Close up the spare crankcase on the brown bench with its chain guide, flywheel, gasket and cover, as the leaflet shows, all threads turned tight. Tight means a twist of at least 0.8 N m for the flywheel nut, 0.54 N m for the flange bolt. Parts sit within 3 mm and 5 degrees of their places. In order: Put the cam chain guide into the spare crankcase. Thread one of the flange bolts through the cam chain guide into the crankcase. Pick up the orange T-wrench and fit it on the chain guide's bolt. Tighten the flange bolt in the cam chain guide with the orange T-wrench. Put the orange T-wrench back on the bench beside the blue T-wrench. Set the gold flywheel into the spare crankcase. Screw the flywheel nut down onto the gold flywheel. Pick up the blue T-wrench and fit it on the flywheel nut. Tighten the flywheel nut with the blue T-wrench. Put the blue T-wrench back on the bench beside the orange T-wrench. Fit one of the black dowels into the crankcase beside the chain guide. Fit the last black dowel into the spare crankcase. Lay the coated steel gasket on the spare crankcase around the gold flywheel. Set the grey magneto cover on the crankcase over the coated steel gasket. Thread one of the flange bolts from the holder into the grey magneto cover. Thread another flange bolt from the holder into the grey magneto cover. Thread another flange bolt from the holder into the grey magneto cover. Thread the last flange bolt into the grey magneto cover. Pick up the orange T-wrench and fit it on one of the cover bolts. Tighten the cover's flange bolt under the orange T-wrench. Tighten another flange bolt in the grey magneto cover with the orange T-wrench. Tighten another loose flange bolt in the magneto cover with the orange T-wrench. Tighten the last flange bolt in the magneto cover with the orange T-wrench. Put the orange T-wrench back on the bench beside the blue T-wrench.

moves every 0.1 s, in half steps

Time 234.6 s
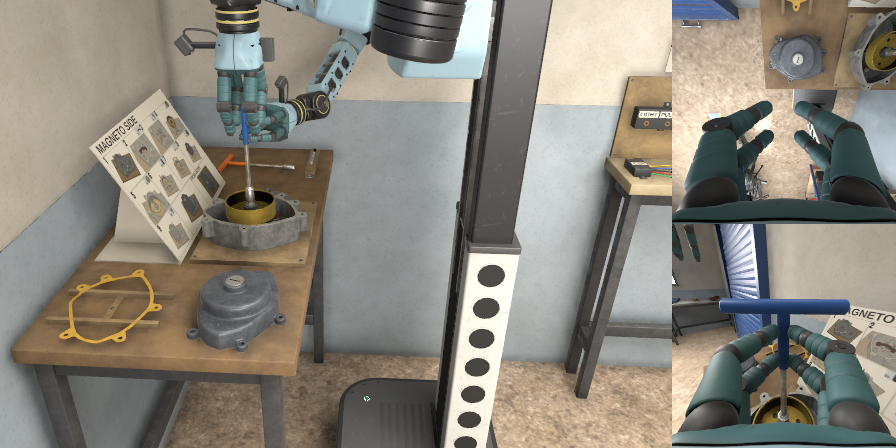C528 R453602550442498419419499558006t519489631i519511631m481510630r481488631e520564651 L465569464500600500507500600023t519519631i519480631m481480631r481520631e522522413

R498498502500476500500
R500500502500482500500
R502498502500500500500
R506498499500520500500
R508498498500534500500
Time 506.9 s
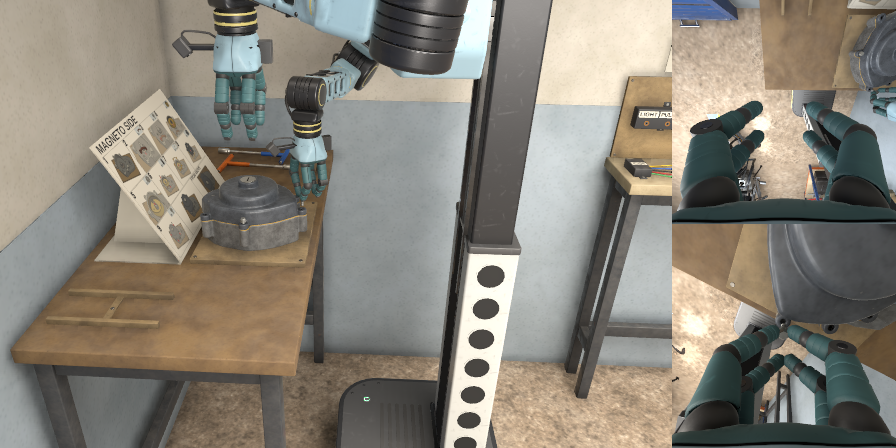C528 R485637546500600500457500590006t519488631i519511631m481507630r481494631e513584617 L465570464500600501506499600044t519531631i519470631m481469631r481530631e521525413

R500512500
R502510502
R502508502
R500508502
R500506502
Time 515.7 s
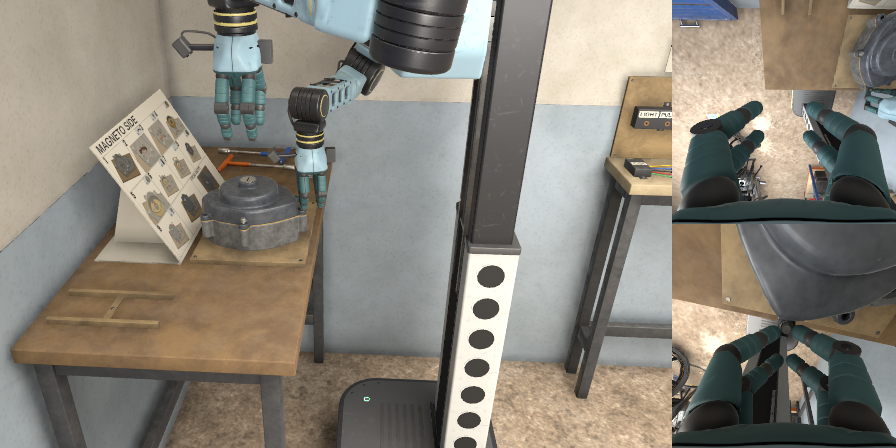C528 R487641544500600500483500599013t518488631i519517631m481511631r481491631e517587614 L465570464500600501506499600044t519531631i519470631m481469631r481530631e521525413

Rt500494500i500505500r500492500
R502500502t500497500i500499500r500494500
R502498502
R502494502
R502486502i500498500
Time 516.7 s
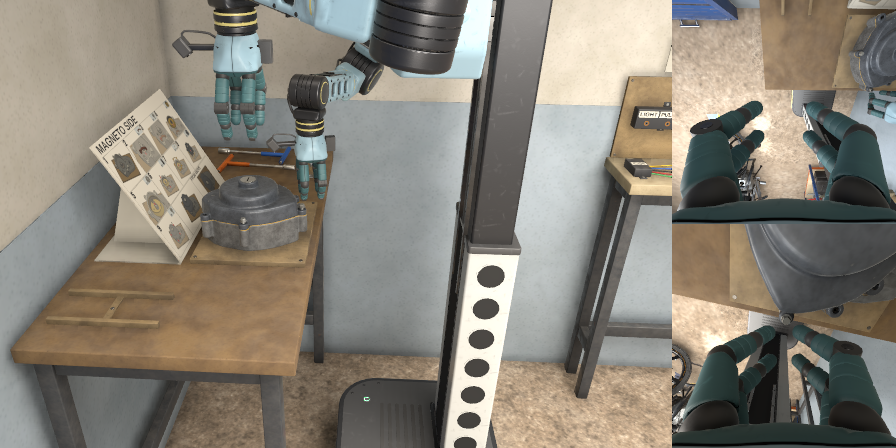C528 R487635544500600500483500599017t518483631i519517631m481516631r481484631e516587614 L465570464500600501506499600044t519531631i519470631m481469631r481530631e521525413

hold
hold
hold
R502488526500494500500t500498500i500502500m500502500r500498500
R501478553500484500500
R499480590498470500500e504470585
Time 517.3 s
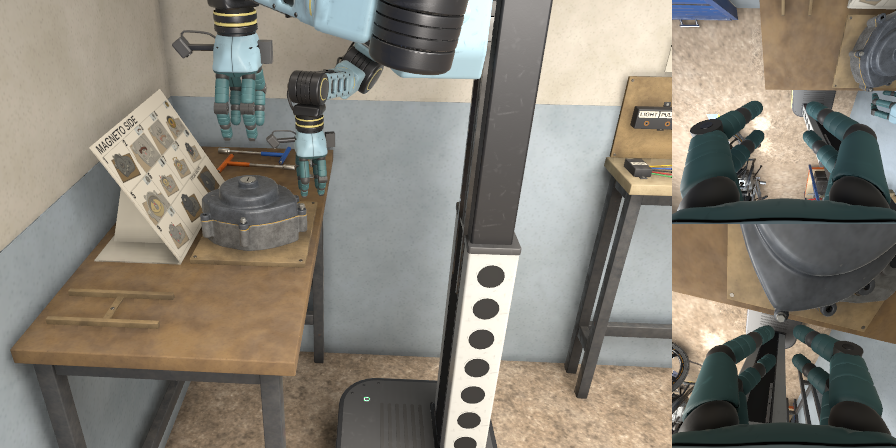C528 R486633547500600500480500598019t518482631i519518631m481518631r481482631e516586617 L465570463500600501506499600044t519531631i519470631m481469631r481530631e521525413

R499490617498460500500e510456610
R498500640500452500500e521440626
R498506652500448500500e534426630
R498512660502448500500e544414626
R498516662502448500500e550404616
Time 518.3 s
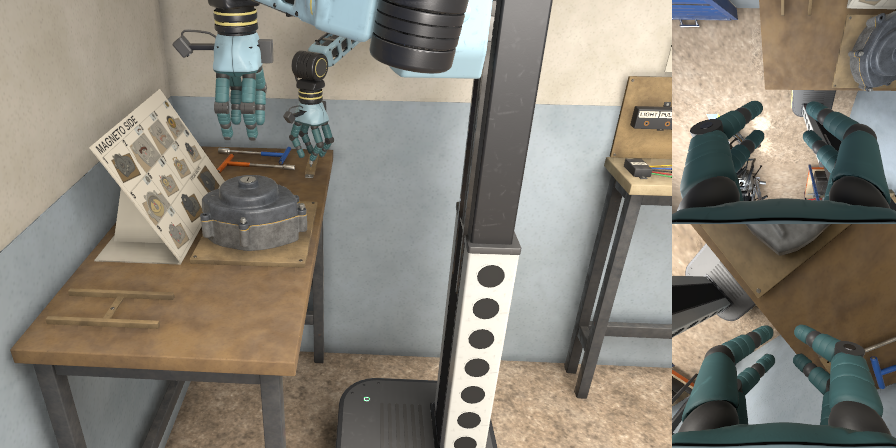C528 R485637606500600500422500563021t518481631i519519631m481518631r481482631e532552661 L465570464500600501506499600044t519531631i519470631m481469631r481530631e521525413

R498524660500448502500
R498526658500448502500
R499528654502450502500
R498530644502454502500
R499530629502458500500
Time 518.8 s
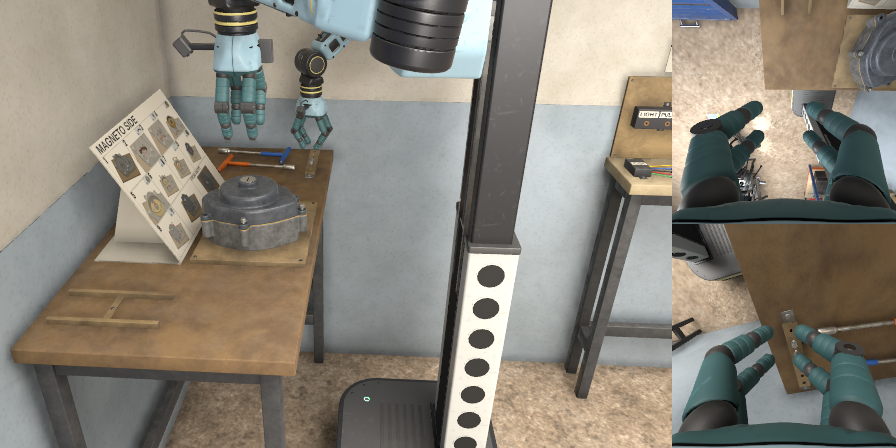C528 R484643642500600500404500527021t518481631i519519631m481518631r481482631e538539665 L465570464500600501506499600044t519531631i519470631m481469631r481530631e521525413

R499530607502462500500
R499530588502468500500
R499530564500480502500
R501528543500490502500
R501520522
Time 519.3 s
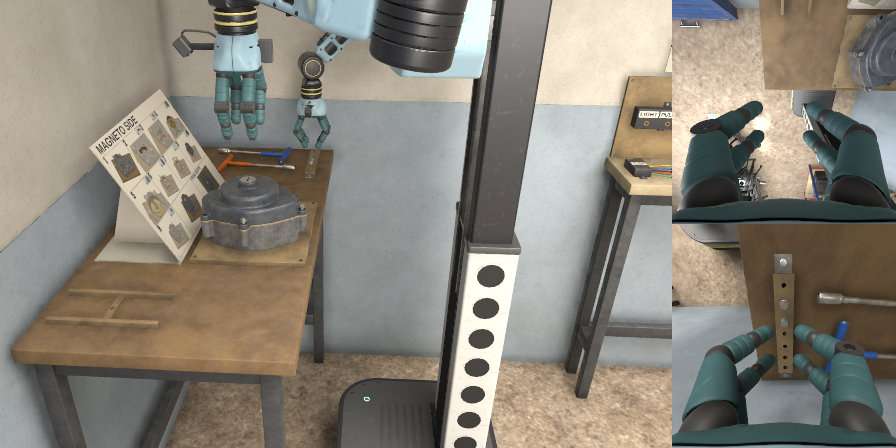C528 R483650660500600499400500507021t518481631i519519631m481518631r481482631e538541665 L465570464500600501506499600044t519531631i519470631m481469631r481530631e521525413

R502512510
hold
hold
hold
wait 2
R502498498
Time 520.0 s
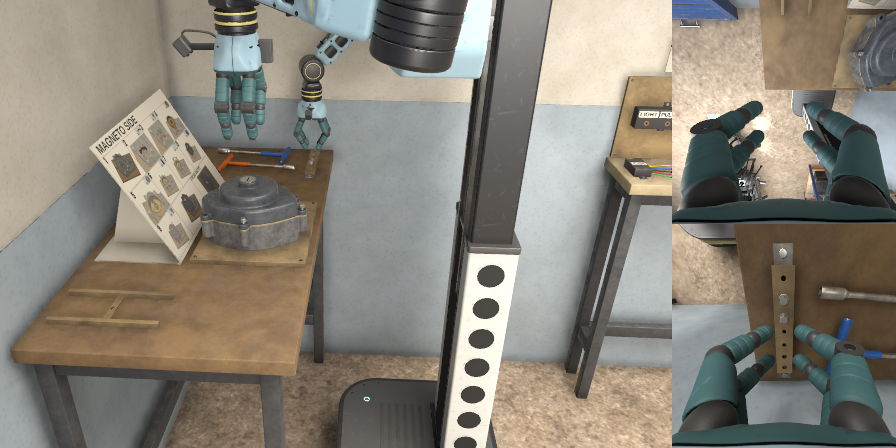C528 R483652662500600500400500507021t518481631i519519631m481518631r481482631e538542664 L465570464500600501506499600044t519531631i519470631m481469631r481530631e521525413

R501498496
hold
hold
hold
R502510500
R502522498
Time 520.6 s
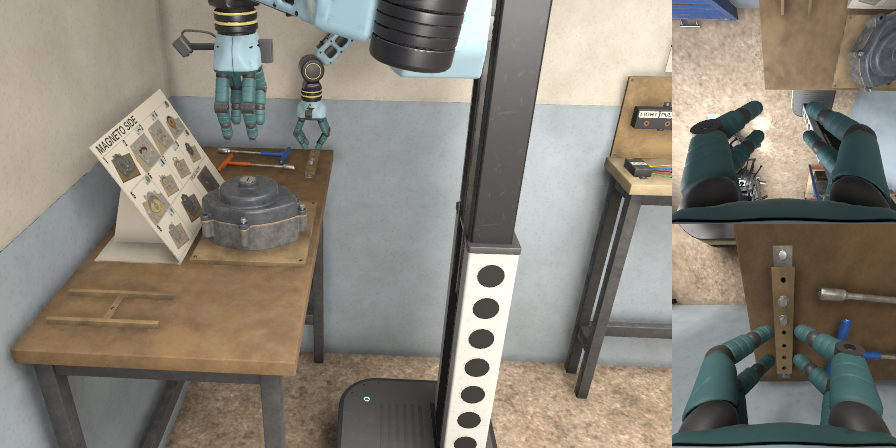C528 R483652661500600500400500507021t518481631i519519631m481518631r481482631e537543664 L465570464500600501506499600044t519531631i519470631m481469631r481530631e521525413

R502532498
R502532498
R502524498
hold
R504504499
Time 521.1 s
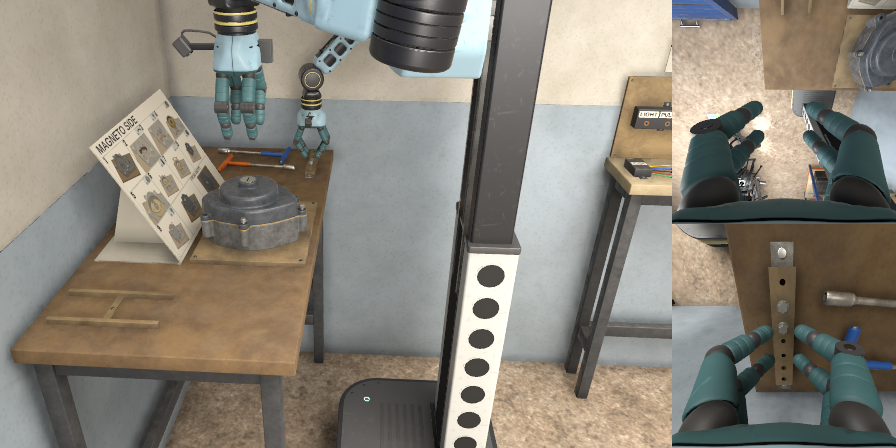C528 R483658661500600500400500507021t518481631i519519631m481518631r481482631e536547663 L465570464500600501506499600044t519531631i519470631m481469631r481530631e521525413

hold
hold
hold
R502502502
R502504502
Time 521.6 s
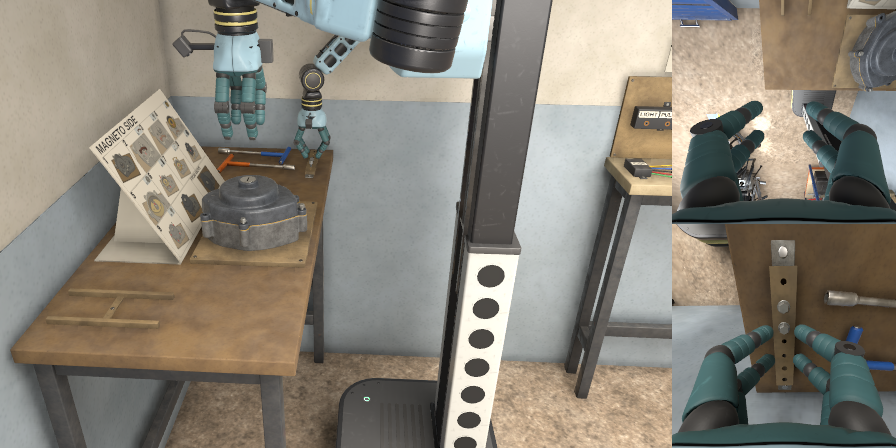C528 R483658661500600500400500507021t518481631i519519631m481518631r481482631e536547663 L465570464500600501506499600044t519531631i519470631m481469631r481530631e521525413

R504506501
R504508501
R504508501
R502510500
hold
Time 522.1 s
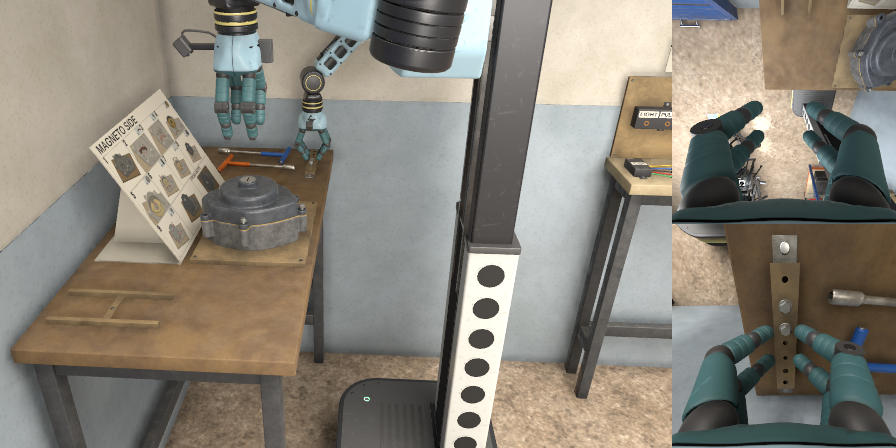C528 R484660661500600500400500507021t518481631i519519631m481518631r481482631e536548662 L465570464500600501506499600044t519531631i519470631m481469631r481530631e521525413

hold
hold
Rt500504500i500494500m500496500r500504500
hold
Rt500505500m500496500r500504500
Rt500505500i500494500m500496500r500504500
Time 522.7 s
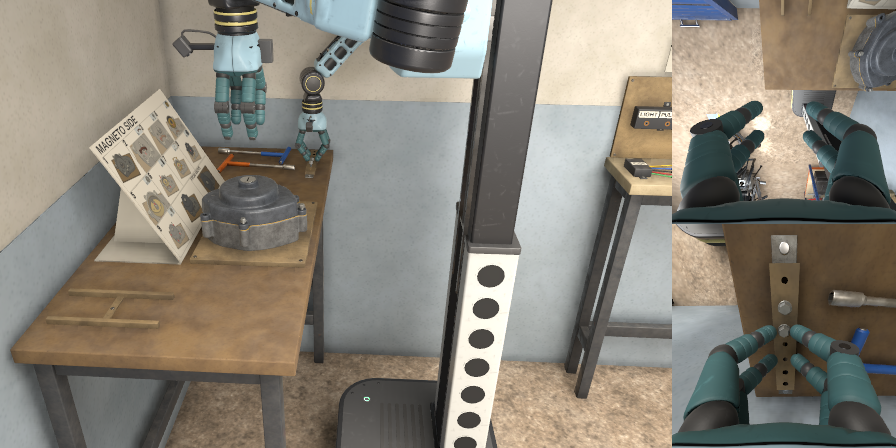C528 R484660661500600500400500507012t518485631i519514631m481515631r481485631e536549662 L465570464500600501506499600044t519531631i519470631m481469631r481530631e521525413

Rt500505500i500494500m500496500r500504500
Rt501500500i500499499m500496500r500504500
Rt500499500i500500499m500496500r500504500
Rm500496500r500504500
Rm500496500r500504500
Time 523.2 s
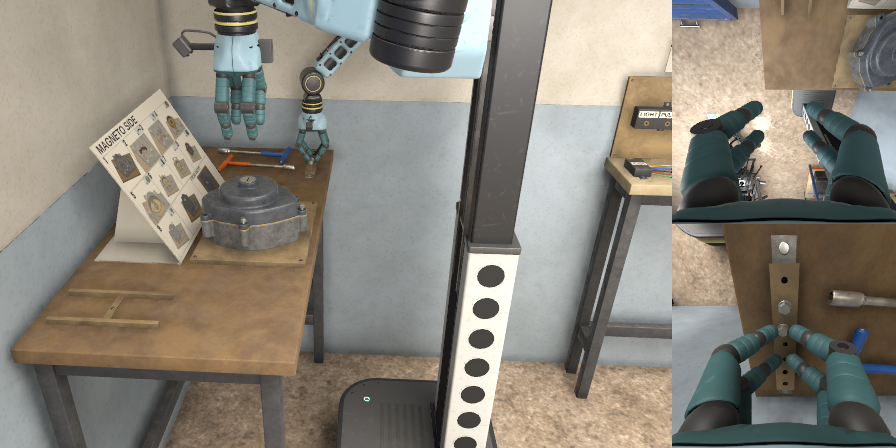C528 R484660661500600500400500507010t518486631i519513631m481510631r481490631e536549662 L465570464500600501506499600044t519531631i519470631m481469631r481530631e521525413

Rm500496500r500505500
Rt500501500r500503500
Rt500504498i500494498m500496498r500504498
Rt500506497i500491496m500493496r500507496
Ri500491497
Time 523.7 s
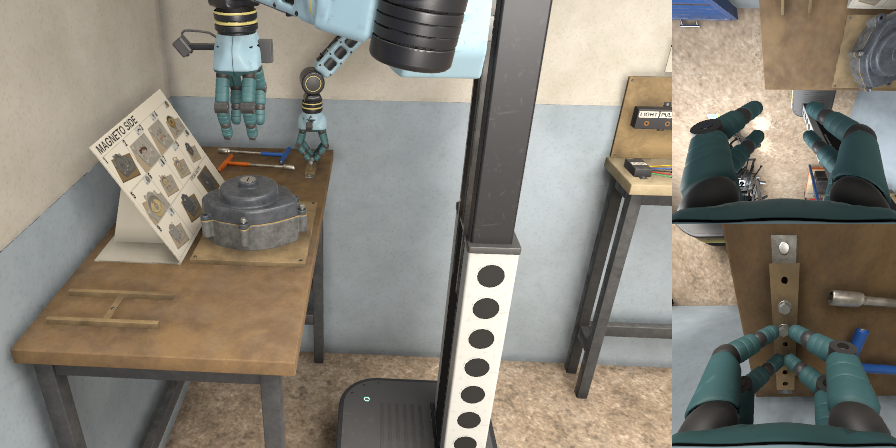C528 R484660661500600500400500507008t518488631i519512631m481507631r481494631e536549662 L465570464500600501506499600044t519531631i519470631m481469631r481530631e521525413

Rt500505499
hold
Rt500504499
Ri500492497
hold
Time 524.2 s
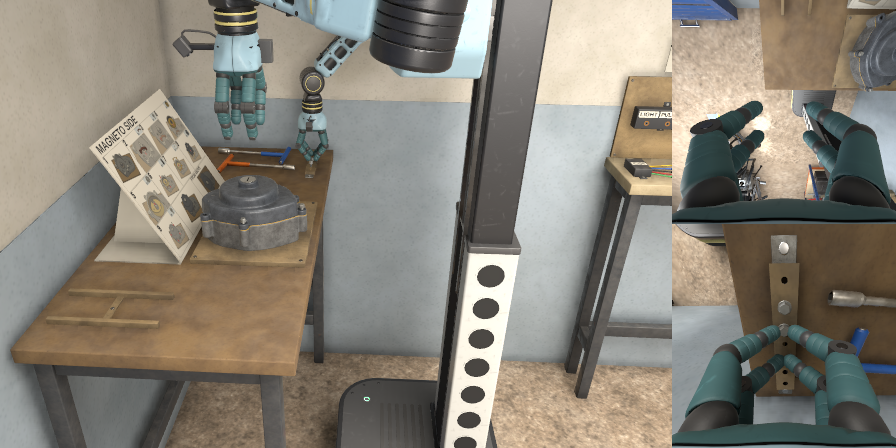C528 R483660661500600500400500507006t518489631i519511631m481506630r481494630e536549662 L465570464500600501506499600044t519531631i519470631m481469631r481530631e521525413

hold
R502492500
R504484499
R502478500
R502476500
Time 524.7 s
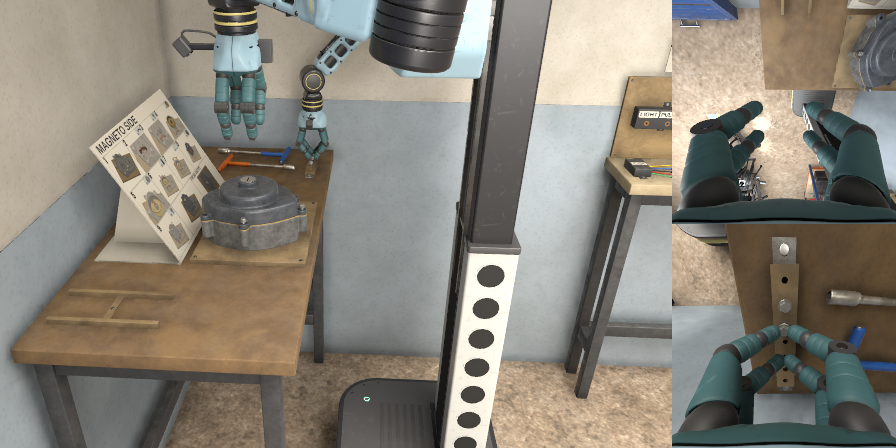C528 R484659661500600500400500507006t518489631i519511631m481506630r481494630e536547663 L465570464500600501506499600044t519531631i519470631m481469631r481530631e521525413

R502474500
R502472498
R500464480500502500500
R495452458500506500500
R490444424500512500500
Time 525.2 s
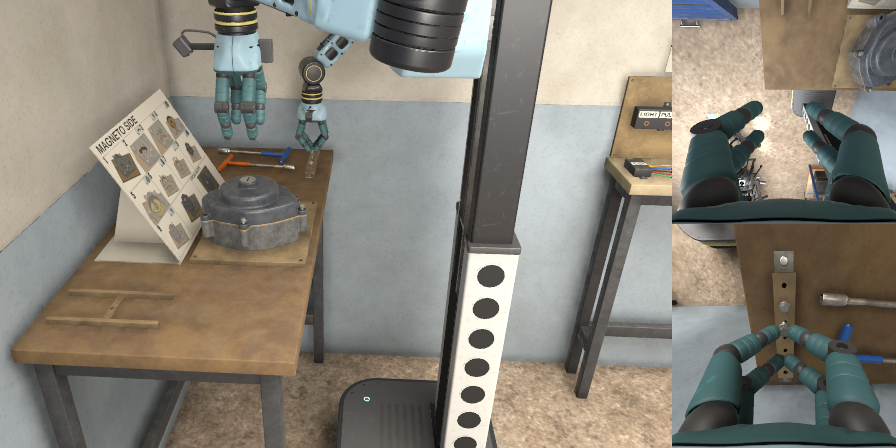C528 R483652659500600500400500508006t518489631i519511631m481506630r481494630e538543664 L465570464500600501506499600044t519531631i519470631m481469631r481530631e521525413

R488442398500518500500
R485446372500522498500
R481448355500524498500
R479452347500524500500e468536486
R478454343498524500500
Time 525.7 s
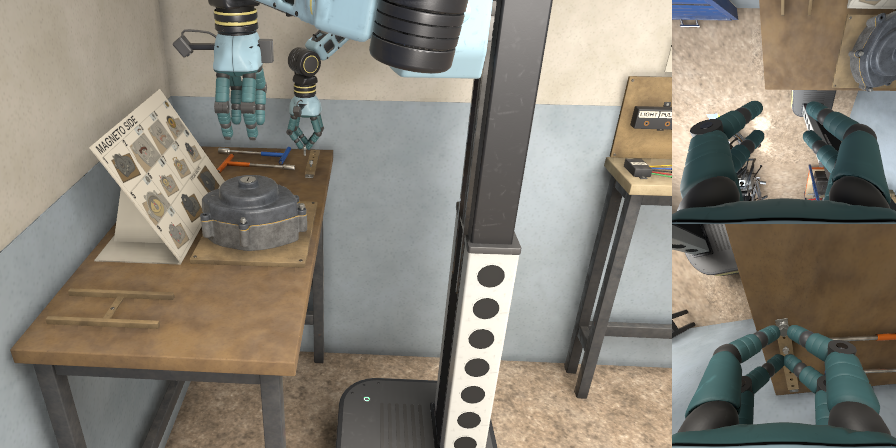C528 R480640632500600501403500523006t518489631i519511631m481506630r481494630e536544664 L465570464500600501506499600044t519531631i519470631m481469631r481530631e521525413

R480458343498526500500
R480460341498526500500
R480464343500526500500
R479468345500524500500
R481476355500522500500
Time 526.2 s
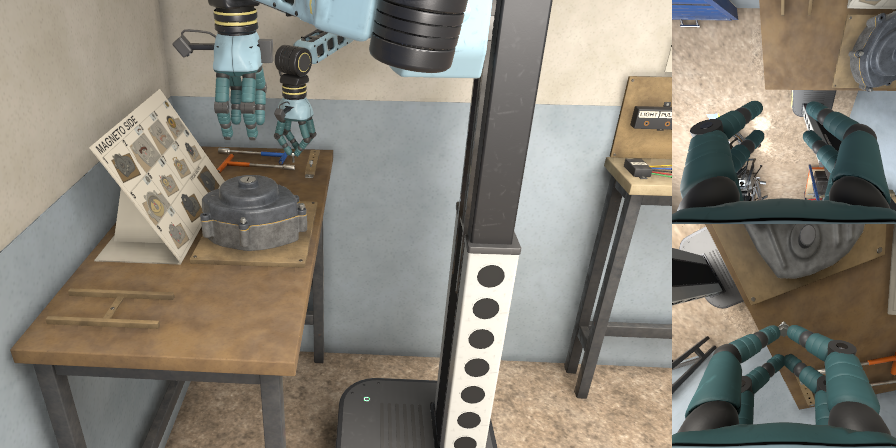C528 R475632599500600500409500540006t518489631i519511631m481506630r481494630e524559655 L465570464500600501506499600044t519531631i519470631m481469631r481530631e521525413

R484482368498520500500e432564425
R488494388498518500500
R490504406498514500500
R492516434500510500500
R497522458
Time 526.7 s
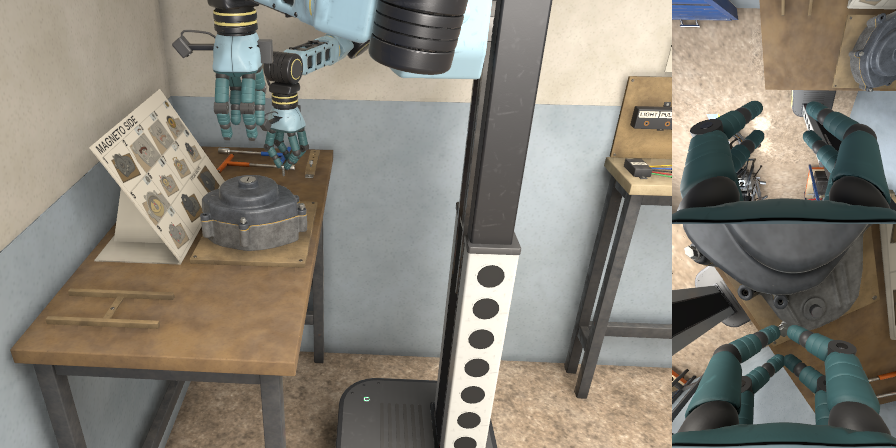C528 R471631576501600500414500551006t518489631i519511631m481506630r481494630e512571640 L465570464500600501506499600044t519531631i519470631m481469631r481530631e521525413

R500520480
R502512491498500502500
hold
hold
R502500502
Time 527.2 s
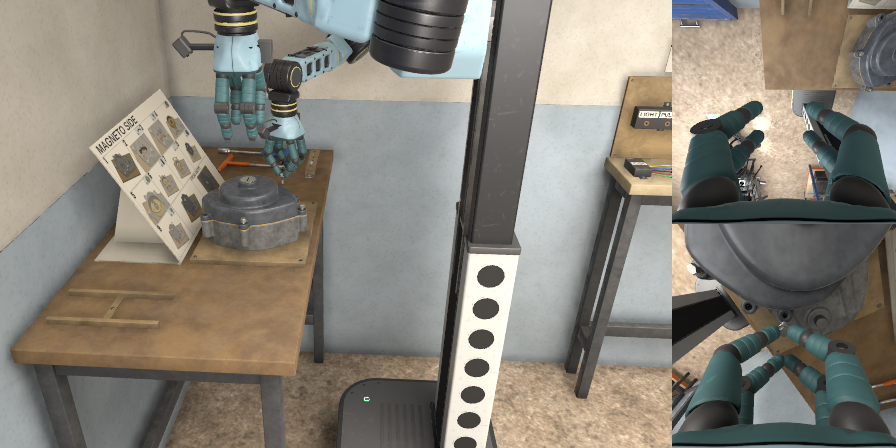C528 R471634573500600500415500552006t518489631i519511631m481506630r481494630e512573637 L465570464500600501506499600044t519531631i519470631m481469631r481530631e521525413

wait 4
R503500503
hold
hold
hold
R498504502
R497508503
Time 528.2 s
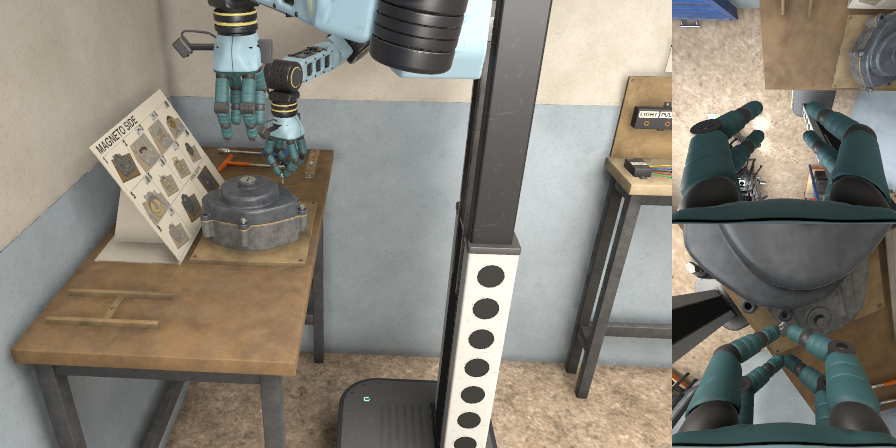C528 R471634573500600500415500552006t518489631i519511631m481506630r481494630e512573637 L465570464500600501506499600044t519531631i519470631m481469631r481530631e521525413

hold
R500504500
hold
hold
hold
R502502500
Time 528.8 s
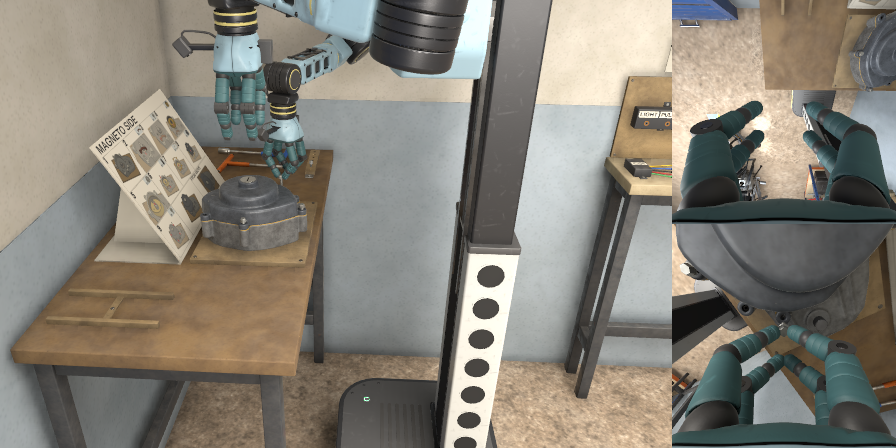C528 R470635573500600500415500552006t518489631i519511631m481506630r481494630e512573637 L465570464500600501506499600044t519531631i519470631m481469631r481530631e521525413

R499506496
R499508494
R499508494
R499510496
R502510500
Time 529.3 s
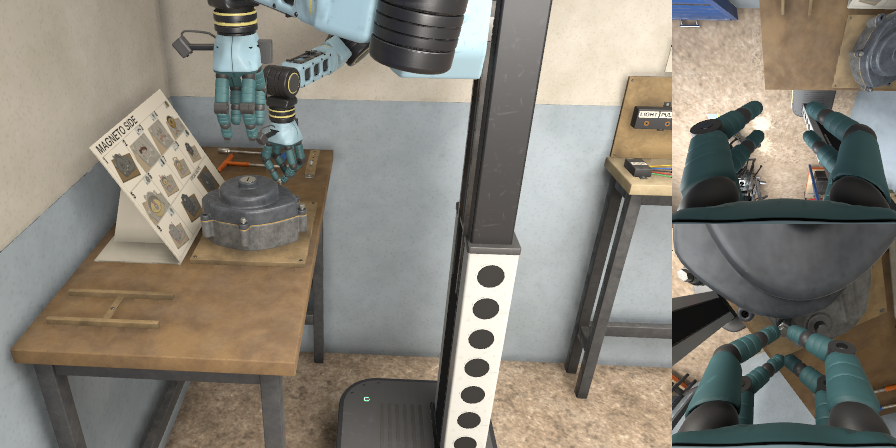C528 R470637572500600500415500552006t518489631i519511631m481506630r481494630e511574636 L465570464500600501506499600044t519531631i519470631m481469631r481530631e521525413

R502510502
R502508502
R502506502
R502506500
hold
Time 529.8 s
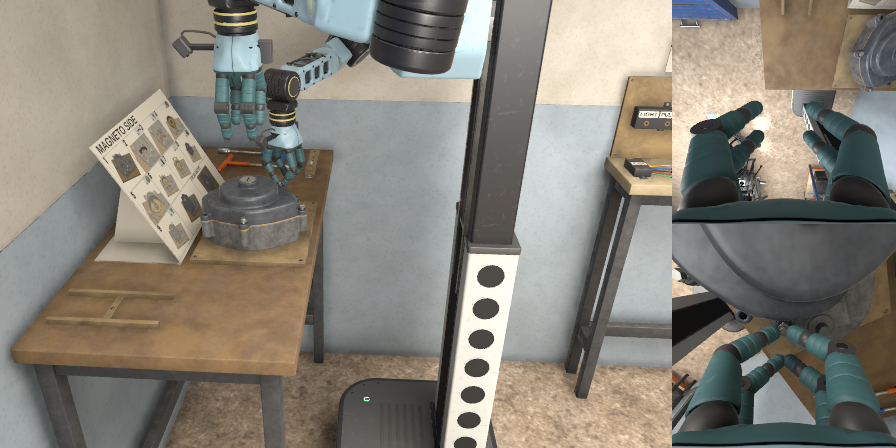C528 R470639572500600500415500552006t518489631i519511631m481506630r481494630e512574635 L465570464500600501506499600044t519531631i519470631m481469631r481530631e521525413

hold
hold
R502504502
R502508502
R502510502
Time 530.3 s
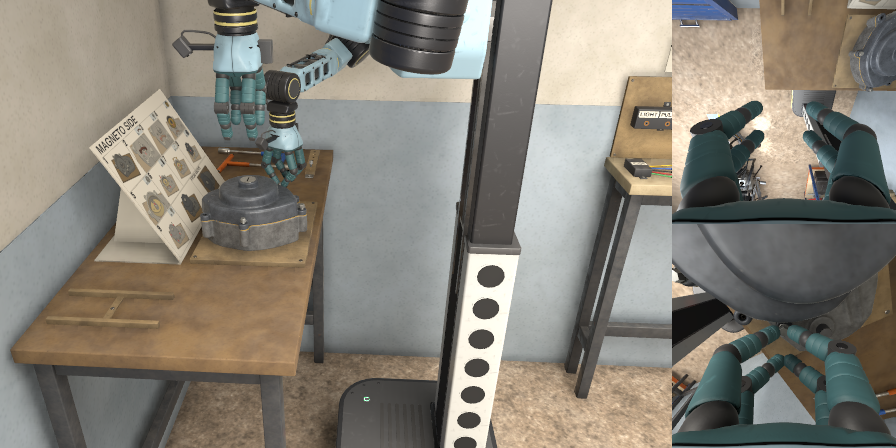C528 R470640571500600500415500552006t518489631i519511631m481506630r481494630e512575635 L465570464500600501506499600044t519531631i519470631m481469631r481530631e521525413

R502512502
R502512502
R502512502
R502508502
hold
hold
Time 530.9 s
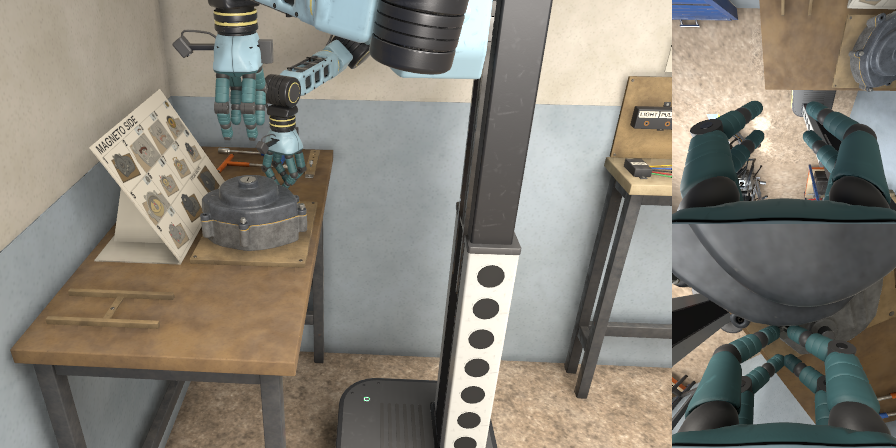C528 R470642571500600500415500552005t518489630i519511631m481506630r481494630e512575634 L465570464500600501506499600044t519531631i519470631m481469631r481530631e521525413

R503502503
Rt500503499i500494497m500495498r500505498
R502500502t500501499i500498499m500498499r500502499
Rt500499500i500501500m500501500r500499500
Rt500497500i500503500m500503500r500497500
Rt500496500i500504500m500504500r500496500
hold
Rt500499500m500505500r500494500
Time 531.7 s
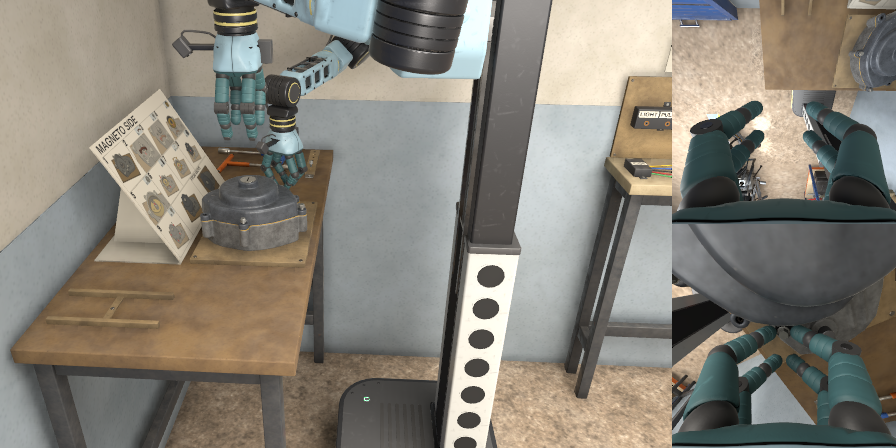C528 R470642571500600500415500552014t518484630i519515630m481511630r481490630e512575634 L465570464500600501506499600044t519531631i519470631m481469631r481530631e521525413

Rm500505500r500494500
Rt500500501m500505501
R502494502i500501501r500497501
R502486502
R502464502
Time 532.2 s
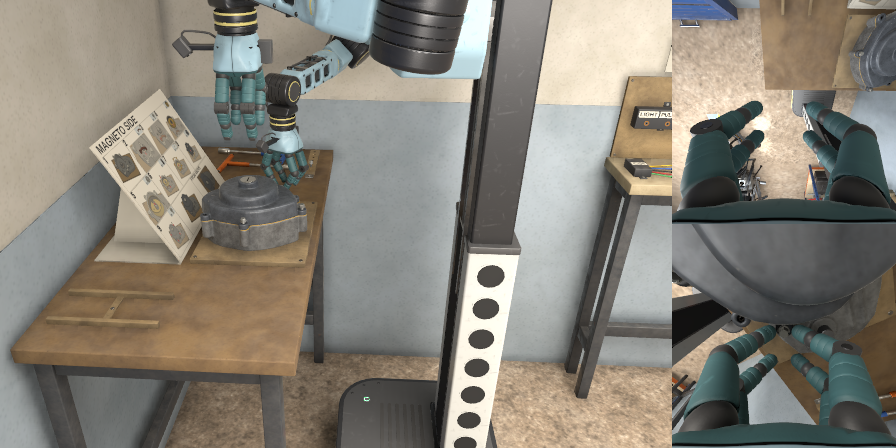C528 R470641571500600500415500552015t518484631i519516631m481516631r481484631e512575635 L465570464500600501506499600044t519531631i519470631m481469631r481530631e521525413

R502448502
R502454502
R503470503
hold
hold
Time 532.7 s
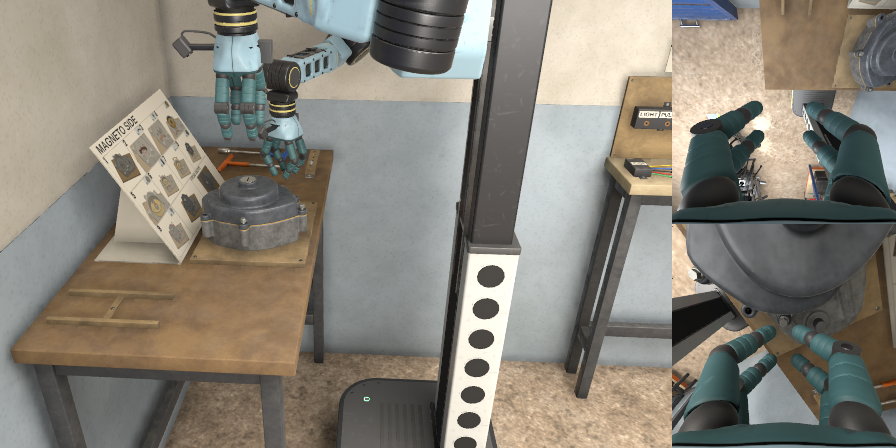C528 R470634572500600500415500552016t518484631i519516631m481516631r481484631e511573636 L465570464500600501506499600044t519531631i519470631m481469631r481530631e521525413

hold
hold
R505488521500498500500t500497500i500502500m500503500r500498500
R508478547500492500500
R514480581500486500500r500498500
R519492608500482500500e544444579
